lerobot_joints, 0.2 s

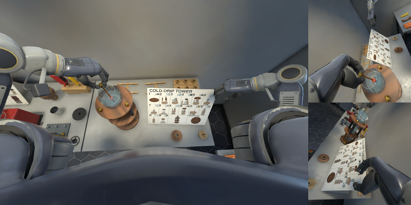R joints 99 49 -72 97 90 -100 -75, 334 -368 312, 2 5 -100, 34 94 5, 33, tips 15 23 124, 24 70 125, 7 70 125, -10 40 66, -22 39 59. L joints 80 72 -65 126 101 -83 -16, 341 192 460, 2 -3 -100, -50 87 -3, 8, tips 14 -33 125, 24 -55 125, 6 -57 125, -10 -41 59, -21 -40 53. Torso joints 770. Base. Head -3 66. Camera 92 -3 828, 41 -2 -91, -5 -100 0
{"right_j1.pos": 98.8, "right_j2.pos": 49.4, "right_j3.pos": -72.3, "right_j4.pos": 96.6, "right_j5.pos": 89.9, "right_j6.pos": -100.4, "right_j7.pos": -75.1, "right_grip.pos": 34, "right_thumb_x.pos": 15.4, "right_thumb_y.pos": 22.6, "right_thumb_z.pos": 124.1, "right_index_x.pos": 23.8, "right_index_y.pos": 70.5, "right_index_z.pos": 125.0, "right_middle_x.pos": 6.5, "right_middle_y.pos": 70.3, "right_middle_z.pos": 125.3, "right_ring_x.pos": -10.0, "right_ring_y.pos": 40.5, "right_ring_z.pos": 66.1, "right_little_x.pos": -21.8, "right_little_y.pos": 39.3, "right_little_z.pos": 59.2, "left_j1.pos": 79.7, "left_j2.pos": 72.5, "left_j3.pos": -64.7, "left_j4.pos": 125.8, "left_j5.pos": 100.8, "left_j6.pos": -82.9, "left_j7.pos": -15.8, "left_grip.pos": 8, "left_thumb_x.pos": 14.0, "left_thumb_y.pos": -33.2, "left_thumb_z.pos": 124.6, "left_index_x.pos": 23.7, "left_index_y.pos": -54.6, "left_index_z.pos": 125.4, "left_middle_x.pos": 5.8, "left_middle_y.pos": -57.3, "left_middle_z.pos": 125.2, "left_ring_x.pos": -9.6, "left_ring_y.pos": -41.4, "left_ring_z.pos": 59.0, "left_little_x.pos": -21.2, "left_little_y.pos": -40.4, "left_little_z.pos": 53.4, "t1.pos": 769.8, "forward.pos": 0.0, "left.pos": 0.0, "turn_left.pos": 0.0, "pan.pos": -2.9, "tilt.pos": 65.9}

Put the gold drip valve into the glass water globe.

{"right_j1.pos": 98.8, "right_j2.pos": 49.4, "right_j3.pos": -72.3, "right_j4.pos": 96.6, "right_j5.pos": 89.9, "right_j6.pos": -100.4, "right_j7.pos": -75.1, "right_grip.pos": 35, "right_thumb_x.pos": 15.2, "right_thumb_y.pos": 22.6, "right_thumb_z.pos": 124.0, "right_index_x.pos": 23.7, "right_index_y.pos": 70.5, "right_index_z.pos": 125.0, "right_middle_x.pos": 6.6, "right_middle_y.pos": 70.4, "right_middle_z.pos": 125.3, "right_ring_x.pos": -10.0, "right_ring_y.pos": 40.5, "right_ring_z.pos": 66.1, "right_little_x.pos": -21.5, "right_little_y.pos": 39.3, "right_little_z.pos": 59.3, "left_j1.pos": 80.1, "left_j2.pos": 71.9, "left_j3.pos": -65.3, "left_j4.pos": 126.1, "left_j5.pos": 100.2, "left_j6.pos": -82.7, "left_j7.pos": -16.1, "left_grip.pos": 0, "left_thumb_x.pos": 14.6, "left_thumb_y.pos": -38.2, "left_thumb_z.pos": 123.5, "left_index_x.pos": 23.6, "left_index_y.pos": -52.1, "left_index_z.pos": 125.0, "left_middle_x.pos": 5.7, "left_middle_y.pos": -54.8, "left_middle_z.pos": 124.0, "left_ring_x.pos": -9.8, "left_ring_y.pos": -41.6, "left_ring_z.pos": 58.4, "left_little_x.pos": -21.0, "left_little_y.pos": -40.4, "left_little_z.pos": 53.5, "t1.pos": 769.8, "forward.pos": 0.0, "left.pos": -0.1, "turn_left.pos": 0.0, "pan.pos": -2.9, "tilt.pos": 65.9}
